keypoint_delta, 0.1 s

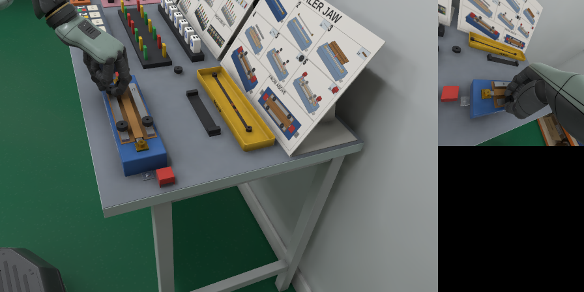R -224 485 715, 1 100 0, 96 0 -27, 14, tips 16 40 148, 31 71 150, 8 75 150, -13 52 67. Base. Camera 1361, 5 68 73, 100 -7 0

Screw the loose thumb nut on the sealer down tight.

R501499498512501496485501503t501503500i500499499m500498499r500500500 B500500500
